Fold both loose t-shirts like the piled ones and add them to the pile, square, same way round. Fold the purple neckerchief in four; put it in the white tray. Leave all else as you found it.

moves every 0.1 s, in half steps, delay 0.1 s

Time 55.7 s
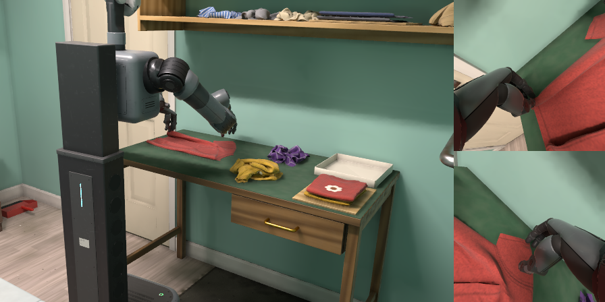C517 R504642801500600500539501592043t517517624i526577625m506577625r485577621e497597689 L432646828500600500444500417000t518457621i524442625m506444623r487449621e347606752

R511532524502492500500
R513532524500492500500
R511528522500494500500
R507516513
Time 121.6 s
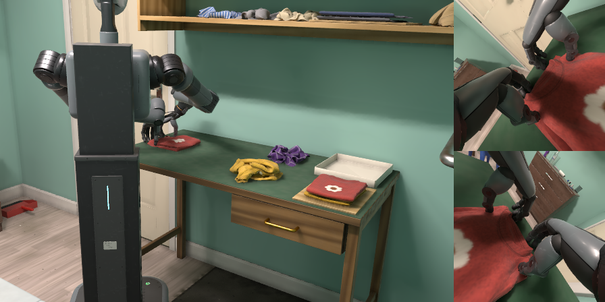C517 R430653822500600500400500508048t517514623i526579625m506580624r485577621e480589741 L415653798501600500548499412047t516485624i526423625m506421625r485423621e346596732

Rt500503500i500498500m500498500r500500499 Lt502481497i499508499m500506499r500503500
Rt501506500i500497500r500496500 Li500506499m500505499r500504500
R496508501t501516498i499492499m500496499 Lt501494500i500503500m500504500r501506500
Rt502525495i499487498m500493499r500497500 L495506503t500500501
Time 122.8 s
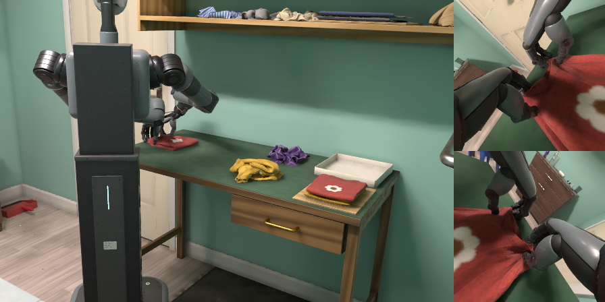C517 R429654822500600500400500508013t518536621i525564623m506567624r486563621e480589741 L414654799500600500549500413032t517475623i526426625m506427625r485426621e346596732

Rt499494502 Lt499508501i500502500m500502500r500502500
Rt499492502i500502501m500501501r500502500 Lt499508501
Rt499489502i500505501m500504501r499507500
Rt499488502i501506500m500505500r499509500
Rt500488502r499507500
Rt500488502
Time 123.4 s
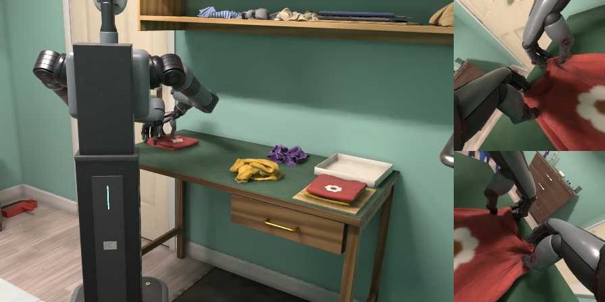C517 R429654822500600500400500508022t517531622i526569625m506570625r486568621e480589741 L414654799500600500549500413033t517478623i526428625m506428625r485428621e346596732

Rt500488501 Lt499508502
Rt500489501
R504508499t500495501i500498500m500498500r500498500 Lt500502501i500502500m500502500r500502500
Rt500505500m500499500r500495500 Lt500496499i500505499m500503499r501507500
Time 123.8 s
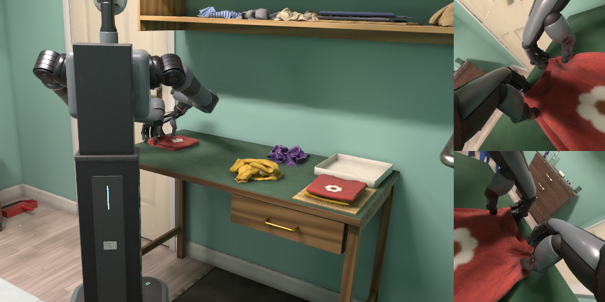C517 R429653822500600500400500508031t517523623i526571624m506572624r485572621e480589741 L414653799500600500549500413033t517478624i526428625m506429625r485428621e346596732

Rt501513498i500495499m500497499 Lt501489497i499509498m500505499r501508500
Rt501519495i499492498m500496499 Lt501488497i499508498
Rt501514496r500498500 Lt501493499i500503500
R494506501t501509498m500497500r500498500 L495508503t501494499i500502500m500502500r500502500
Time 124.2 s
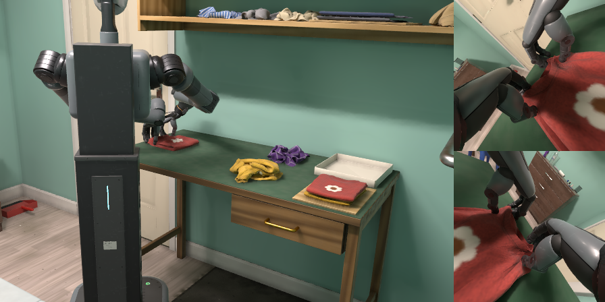C517 R431654822500600500400500509018t517533622i525566623m506569624r486567621e480589741 L415654798500600500548500412021t516471622i525436623m506433624r486436621e346597732

Rt501503500i500498500r500497500 Lt502494499i500502500m500502500r500502500
Rt501504500i500498500m500497500 Lt502491498i500504499m500503499r500502500
Rt501505499i500497500r500498500 Lt502488497i500506499m500504499r500502500
Rt501509497i500495499m500496499r500497500 Lt502486496i499507498m500505499r500502500
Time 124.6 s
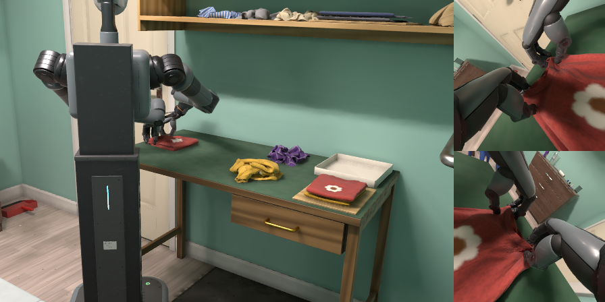C517 R430654822500600500400500509007t518540620i525562623m506566624r486564621e480589741 L415654798500600500548500412015t517468622i525438623m506435624r486438621e346597732

Ri500495499m500496499 Lt502483494i499510497m500506499r500502500
R498504500t501510496i499493498m500495499r500497500 Lt502481493i499511496m500506498r500502500
Rt501512495i499492498m500495499 Lt503481492i499512496m500506498r500502500
R500502500t502515494i499490497m500495499 L498506500t503480492i499513496m500506498r500503500
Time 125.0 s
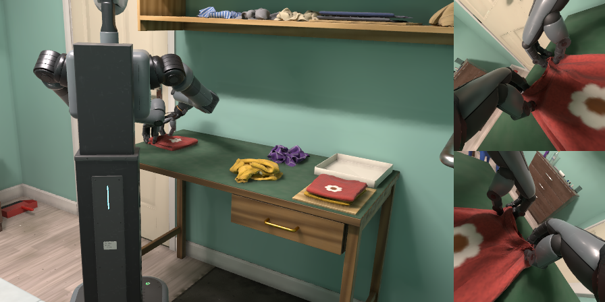C517 R430654822500600500400500508001t518543620i525560623m506562623r486561621e480589741 L415654798500600500548500412005t517462621i525441623m506439623r486440621e346597732

Rt502518492i499488496m500494498r500498500 Lt503479491i499514495m500507498
Rm500494498 L496506501i499515495m500507498r500502500
Rt503518492i499487495m500493498r500498500 Lt503478490m500508497r500502500
Ri499486495r500498500 Li499516494r500502500
Ri499485495 Lt503477490m500508497r500502500
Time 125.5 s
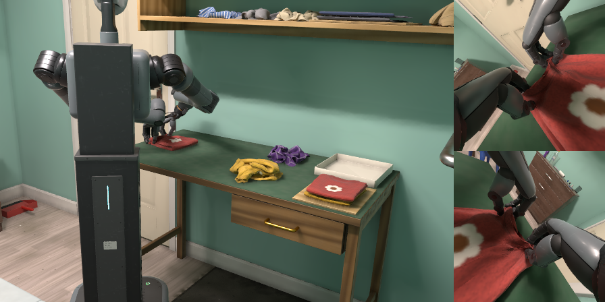C517 R430654822500600500400500508000t517546620i525560624m506560624r486558621e480589741 L415654798500600500548500413004t517461621i525441624m506441624r487444621e346597732

Rt503518491m500493497r500498500 Li499516494
Rt503519491i499484494m500492497 Lm500508497
Lt504476490i499517494m500509497r500501500
hold
Rt503520490r500499500 Lt504475489r500501500
Li499518493m500510496r500502500
hold
hold
Lt504474488i498519492
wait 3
R500494500 L498498498
R502484500 L500488498
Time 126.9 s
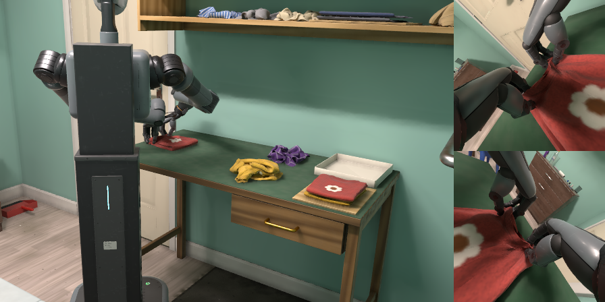C517 R430654822500600500400500508000t517546620i525560624m506560624r487555621e480589741 L415654798500600500548500412004t517461622i525441625m506442625r487448621e346596732

R502478498 L502480498
R502476498 L501476496r500501500
R501476496 L501476496
R502476498 L502476498
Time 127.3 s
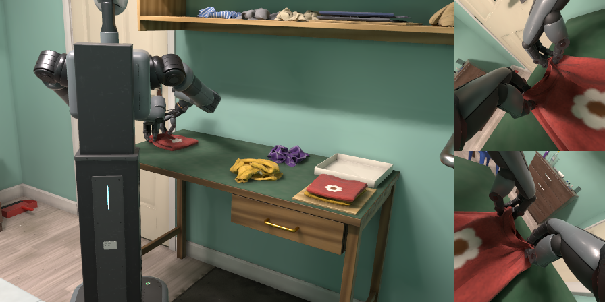C517 R431650821500600500400500508000t517546620i525560624m506559624r487555621e482588740 L415650798500600500548500412003t517461622i525441625m506442624r487448621e346596733

R502476498 L502478498m500509496
R500476498 L502478498
R499478496m500492497 L501478496
R501478496 L501478496
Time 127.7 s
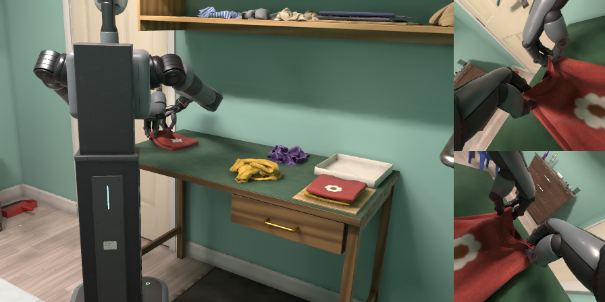C517 R431645821500600500400500508000t517546620i525560624m506559624r487555621e484587740 L416645798500600500548500413003t517461622i525441625m506443624r487449621e346595733

R502486498i499483494 L498486498
hold
hold
Rr500499500
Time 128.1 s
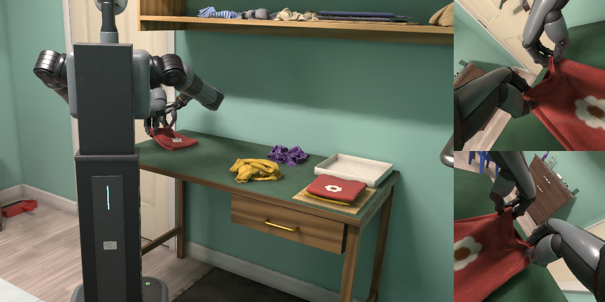C517 R432641821500600500400500508000t517545620i525560624m506559624r487555621e486586739 L416642797500600500548500413003t517461622i525441625m506443624r487449621e346595734

Rt503521490
hold
R498498498m500492496 L500498498
R503488495i499482493m500491496 L505488495
R513476491 L512476489e516486509
R516468489 L516468487e513476516
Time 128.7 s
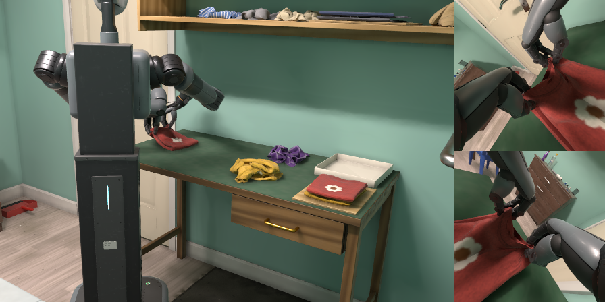C517 R432640820500600500400500508000t517546621i525560625m506559624r487554621e486585739 L417641797500600500548500413003t517461622i525441625m506443624r487449621e346594734

R516468487r500499500 L514468487e512472518
R514468487t504521489 L514468489e515476513
R514470489 L512468489e520482508
R516468489 L514468489e518478511
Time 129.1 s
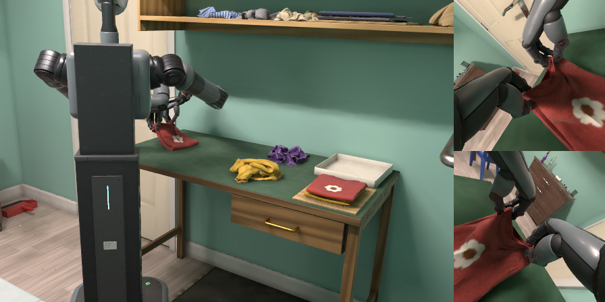C517 R436633818500600500400500508000t517546621i525560625m506559624r487553621e491583737 L421634795500600500548500412003t517461622i525441625m506443624r487449621e347590737

R516468489 L516468489e516468517
R516468487 L516468487e516462519
R516468487 L516468487e518462517
R517468484 L517468484e520460516
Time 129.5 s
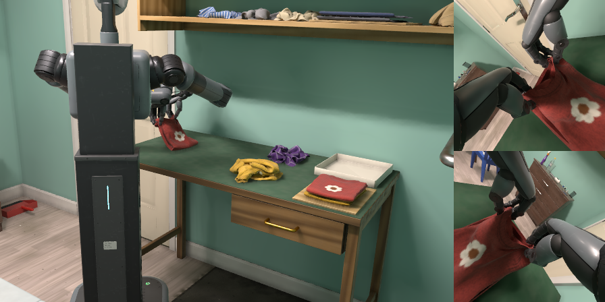C517 R440626816500600500400500508000t517546621i525560625m506559624r487553621e495581735 L424627792500600500548500413003t517461622i525441625m506443624r487449621e349584740

R519470482 L519468482e521460514
R522470479 L520468480e523458514
R522470477e528478478 L522470477e525460511
R522468479 L522468477e526460509
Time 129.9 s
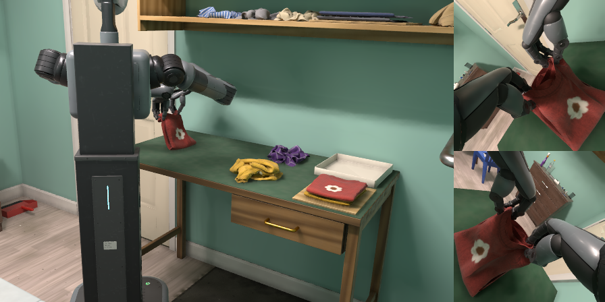C517 R444620812500600500400500509000t517546621i525560625m506558624r487553621e499577731 L429620789500600500548500413003t517461622i525441625m506443624r487449621e351576744

R522468479 L522468479e528456509
R522470477 L522468479e530456506
R520472480 L520470480e529458504
R512482487 L513482485e525470501
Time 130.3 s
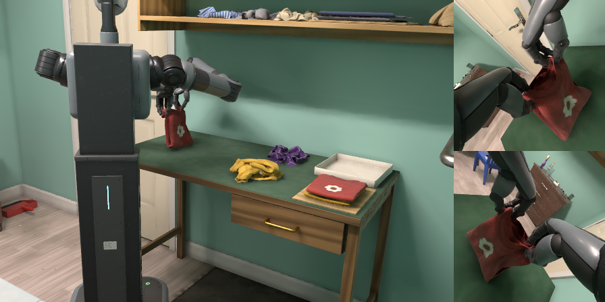C517 R450613807500600500400500509000t517546621i525560625m506558624r487553621e505573727 L434613784500600500548500413003t517461622i525441625m506443624r487449621e355568746

Le518488498
hold
R496502501500500498500
L496500501
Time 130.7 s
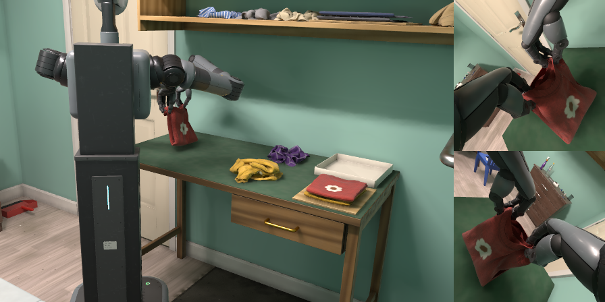C517 R452610806500600500400500509000t517546621i525560625m506558624r487553621e506572725 L436611782500600500548500413003t517461622i525441625m506443624r487449621e356564746

hold
hold
R498498500
L496498501
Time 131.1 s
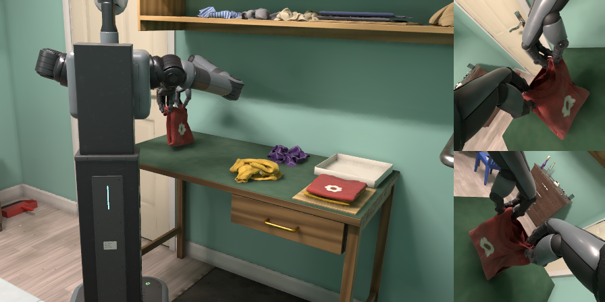C517 R451610806500600500400500509000t517546621i525560625m506558624r487553621e506571725 L436610783500600500548500412003t517461622i525441625m506443624r487449621e356564746

hold
L498500498
hold
hold
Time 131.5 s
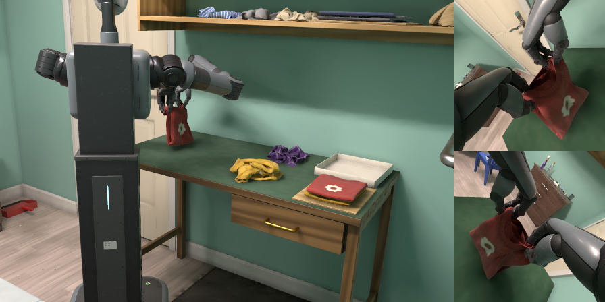C517 R451610806500600500400500509000t517546621i525560625m506558624r487553621e506571725 L436610783500600500548500412003t517461622i525441625m506443624r487449621e356564746

hold
hold
hold
hold
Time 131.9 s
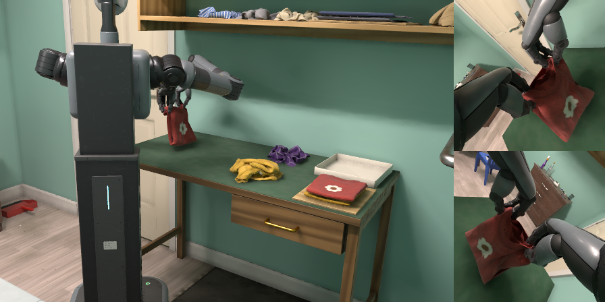C517 R451610806500600500400500509000t517546621i525560625m506558624r487553621e506571725 L436610783500600500548500412003t517461622i525441625m506443624r487449621e356564746

hold
hold
hold
hold
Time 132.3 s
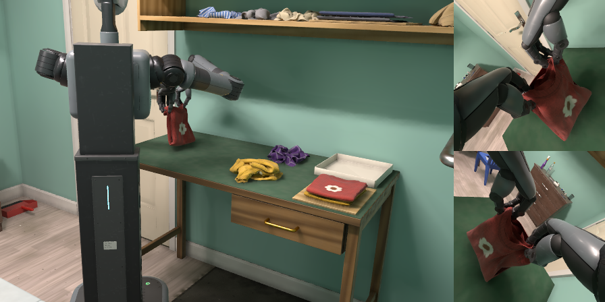C517 R451610806500600500400500509000t517546621i525560625m506558624r487553621e506571725 L436610783500600500548500412003t517461622i525441625m506443624r487449621e356564746

hold
hold
hold
hold
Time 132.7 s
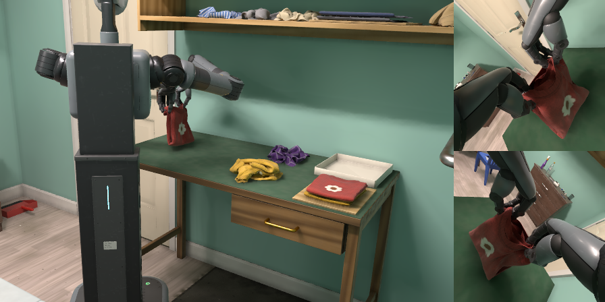C517 R451610806500600500400500509000t517546621i525560625m506558624r487553621e506571725 L436610783500600500548500412003t517461622i525441625m506443624r487449621e356564746

hold
hold
hold
hold
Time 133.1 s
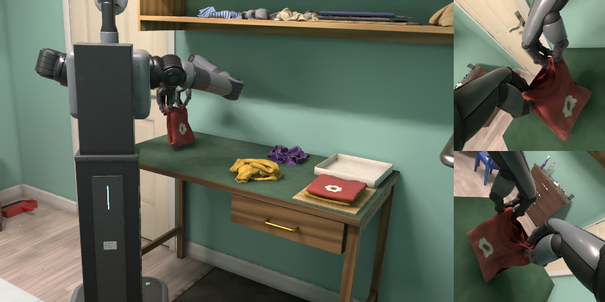C517 R451610806500600500400500509000t517546621i525560625m506558624r487553621e506571725 L436610783500600500548500412003t517461622i525441625m506443624r487449621e356564746

hold
hold
hold
hold
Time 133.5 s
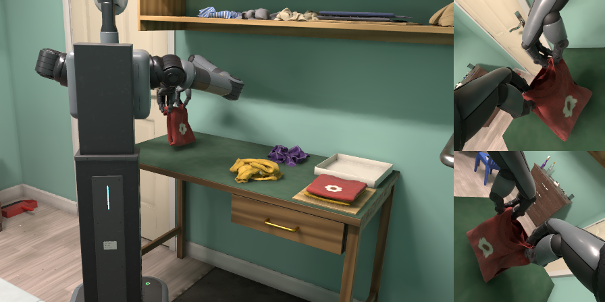C517 R451610806500600500400500509000t517546621i525560625m506558624r487553621e506571725 L436610783500600500548500412003t517461622i525441625m506443624r487449621e356564746

R498496498 L498496498
R498482498e502484498 L498482498e510482498
R498466500e502468498 L498466498e510466498
R498454500e502460498 L496454499e510458498
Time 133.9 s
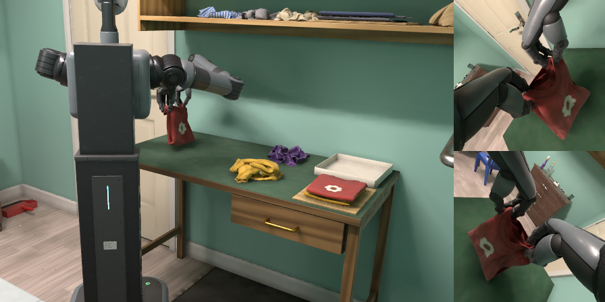C517 R452608806500600500400500509000t517546621i525560625m506558624r487553621e506570725 L436609783500600500548500412003t517461622i525441625m506443624r487449621e356563747

R498456498e502460498 L496456499e512460498
R498460498e502462498 L498460500e511460496
R498474498e501466496 L498474500e511464496
Re501480496 L498490498e511478496
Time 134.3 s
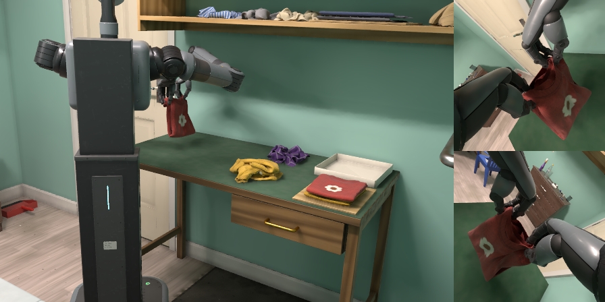C517 R452599806500600500400500509000t517546621i525560625m506558624r487553621e506561726 L436599783500600500548500412003t517461622i525441625m506443624r487449621e356554747

hold
hold
hold
hold
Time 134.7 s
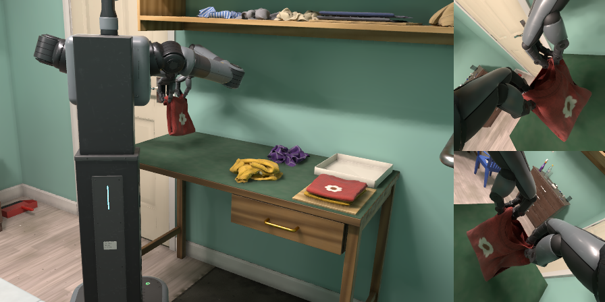C517 R452598806500600500400500509000t517546621i525560625m506558624r487553621e506559725 L436598783500600500548500413003t517461622i525441625m506443624r487449621e356552746

hold
hold
B500500496
B500500491
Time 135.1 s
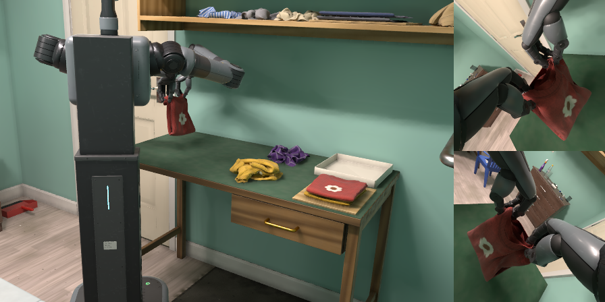C517 R452598806500600500400500509000t517546621i525560625m506558624r487553621e506559725 L436598782500600500548500412003t517461622i525441625m506443624r487449621e356552746

R498500500 B500500484
B500500478
R500500498 L500500498 B500500473
B500500468
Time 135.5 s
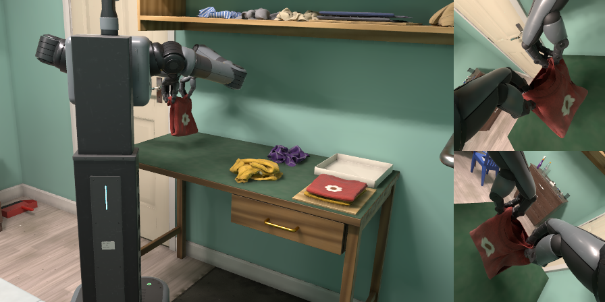C517 R459598803500600500401500514000t517546621i525560625m506558624r487553621e508559721 L442598780500600500544500410003t517461622i525441625m506443624r487449621e360552748

R500500498 B500500463
Lm500509496 B500500458
B500500453
L500500498 B500500449
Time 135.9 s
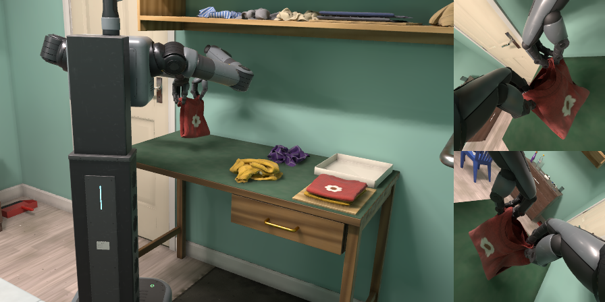C517 R474597794500600500403500525000t517546621i525560625m506558624r487553621e514559708 L455598774500600500533500406003t517461622i525441625m506443624r487449621e369552751

B500500445
B500500440
B500500436
R498500498 B500500432
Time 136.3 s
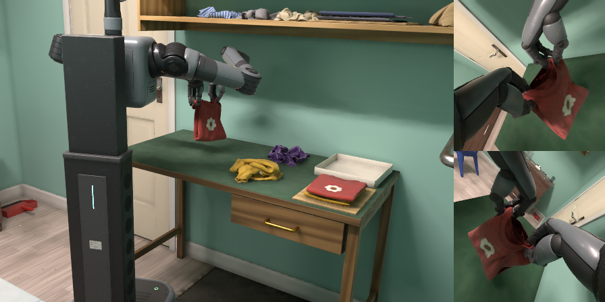C517 R496598779500600500409500541000t517546621i525560625m506558624r487553621e520559688 L474598762500600500517500401003t518461622i525441625m506443624r487449621e384552754

R500500498 B500500429
B500500426
B500500423
L498500498 B500500420
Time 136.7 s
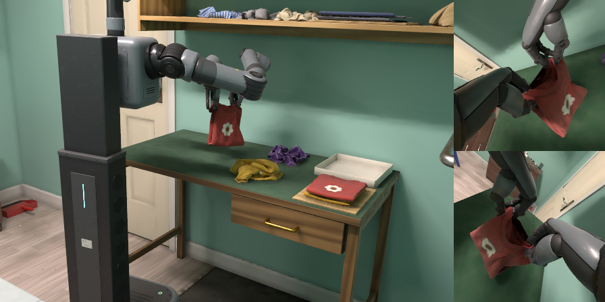C517 R518598754500600500419500559000t517546621i525560625m506558624r487553621e523559661 L493598743500600500496500400002t519461622i525441625m506444624r487449621e403552754

Lt502474488 B500500417
B500500415
B500500414
Lt502474488 B500500413
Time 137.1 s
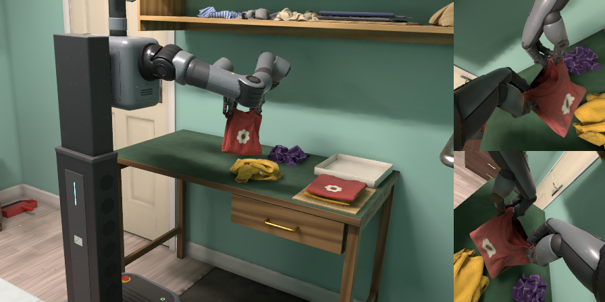C517 R537598721500600500436500577000t517546621i525560625m506558624r487553621e519559630 L510598716500600500472500404002t519461622i525441625m506444624r487449621e425552749

Lm500508496 B500500412
B500500411
Li498520492 B500500411
B500500412
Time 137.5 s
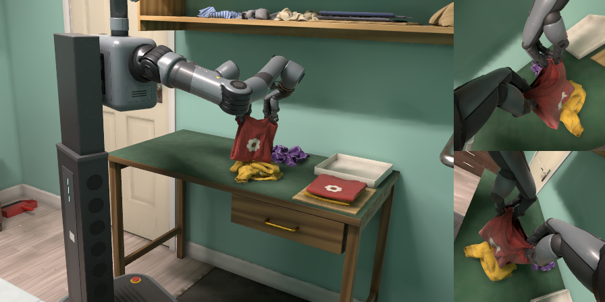C517 R548598682500600500458500591000t517546621i525560625m506558624r487553621e506559599 L520598684500600500448500415002t520460622i525441625m506444624r487449621e446552738

B500500413
B500500413
Lt501474488r500501500 B500500415
Lm500508497 B500500416
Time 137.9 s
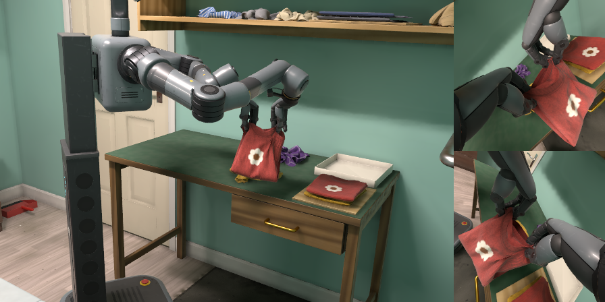C517 R548598642500600500483500599000t517546621i525559625m506558624r487553621e486559572 L521598651500600500428500431001t520460622i525440625m506444624r487449621e464552721

B500500419
Li498521491 B500500421
Li498522491m500508496 B500500424
B500500426
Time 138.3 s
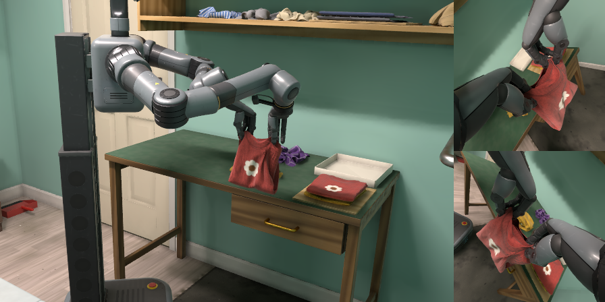C517 R539598606500600500507500600000t517546621i525559625m506558624r487553621e462559553 L515598621500600500413500450001t521460622i525440625m506445624r487450621e476552703

B500500430
Lt500474487 B500500434
B500500437
L496500503 B500500441
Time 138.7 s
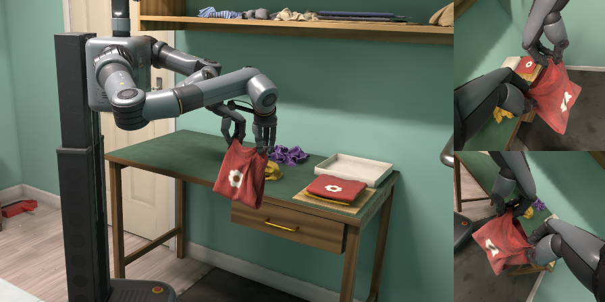C517 R524598578500600500527500596000t517546621i525560625m506558624r487553621e436559540 L504598597500600500405500469001t521460622i525440626m506445624r487450621e482551683

B500500447
R500498508 L502500508 B500500453
B500500457
R498500500 L498500500 B500500461
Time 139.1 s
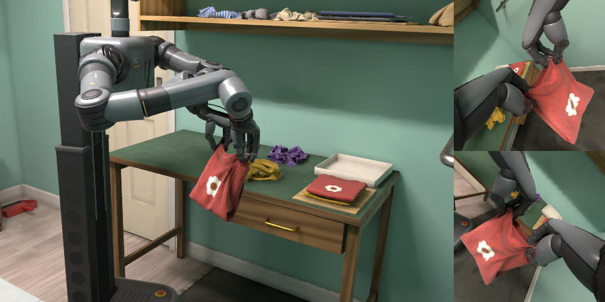C517 R510597559500600500542500591000t517546621i525559625m506558624r487553621e416559535 L493598582500600500401500484000t521460622i525440626m506445624r487450621e485551669

B500500465
B500500471
B500500477
R501500504 B500500484
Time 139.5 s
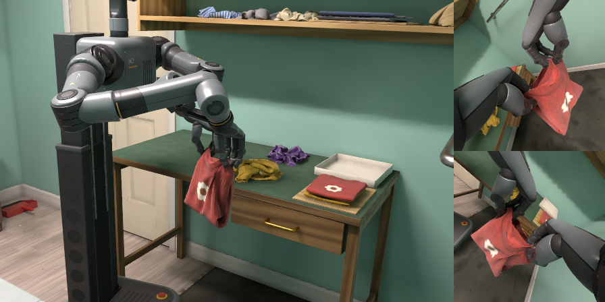C517 R499598548500600500551500586000t517546621i525559625m506558624r487553621e402559533 L485598572500600500400500494000t521460622i525440626m506445624r487450621e485551659

R501500504 L501500504 B499500489
B499500494
B501500498
B509500500
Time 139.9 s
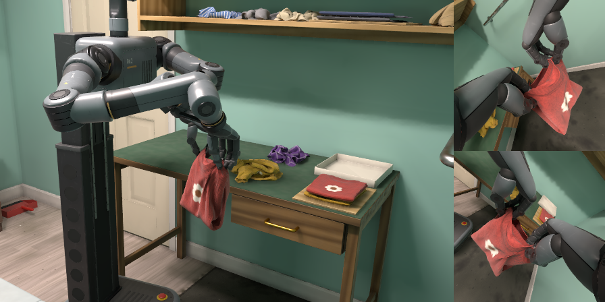C517 R496598545500600500553500585000t517546621i525559625m506558624r487553621e397559533 L482598569500600500400500497000t521460622i525440626m506445624r487450621e485551656

B519500501
B531500500
B541500500
B549500499
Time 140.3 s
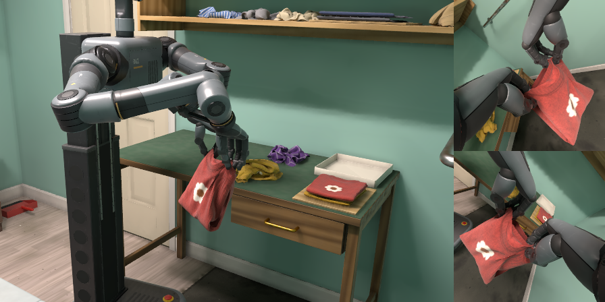C517 R504597542500600500553500585000t517546621i525559625m506558624r487553621e404559531 L490597567500600500400500497000t521460622i525440626m506445624r487450621e492551653

B555500499
B560500499
B563500499
B565500499
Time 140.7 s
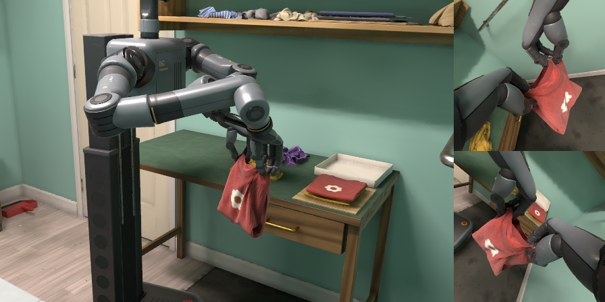C517 R527597533500600500553500585000t517546621i525559625m506558624r487553621e426559523 L513598558500600500400500497000t521460622i525440626m506445624r487450621e513552645

B564500499
B561500499
B557500499
B551500500
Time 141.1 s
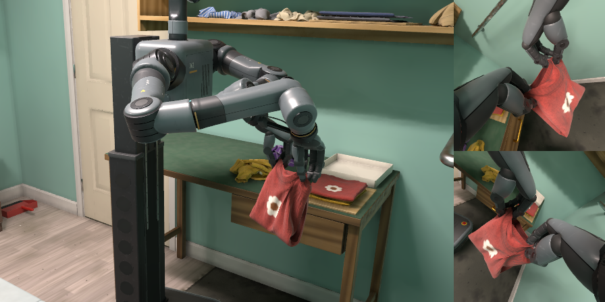C517 R552598523500600500554500584000t517546621i525559625m506558624r487553621e452559513 L539598548500600500400500497000t521460622i525440626m506445624r487450621e539551635

B543500500
B533500499
B523500499
B512500500
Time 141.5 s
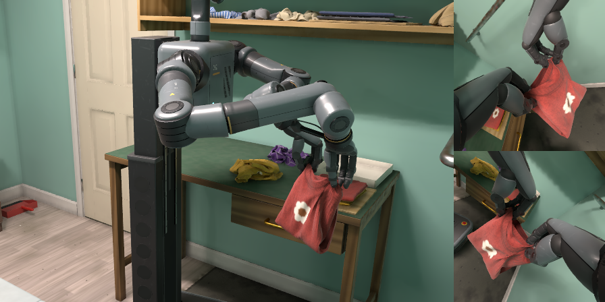C517 R568598517499600500554500584000t517546621i525559625m506558624r487553621e469559506 L555598541500600500400500498000t521460622i525440626m506445624r487450621e557551628

B504500503
B500500512
B499500527
R503500504 B500500542
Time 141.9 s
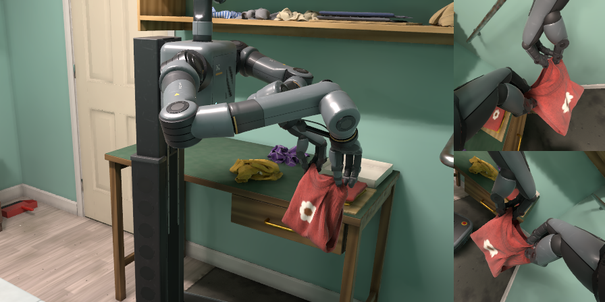C517 R571598518500600500552500585000t517546621i525559625m506558624r487553621e474559505 L557598542500600500400500496000t521460622i525440626m506445624r487450621e560552628

L507500505 B500500554
R507500505 B500500563
R503498504 B500500570
L496498503 B500500574
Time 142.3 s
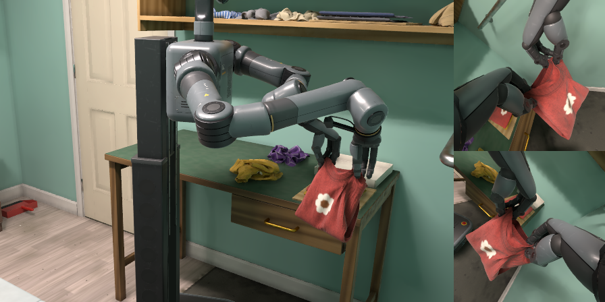C517 R590598537500600500537500593000t517546621i525559625m506558624r487553621e492559507 L572598559500600500402500479000t521460622i525440626m506445624r487450621e560551642

R498498502 B500500576
B500500576
B500500573
B500500567
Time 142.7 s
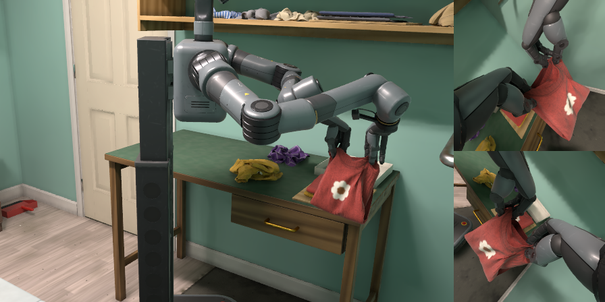C517 R608598567500600500516500599000t517546621i525560625m506558624r487553621e520559516 L586598584500600500409500458000t520460622i525440626m506445624r487450621e556552662

B500500559
B500500548
R497498496 B500500536
L499500496 B500500522
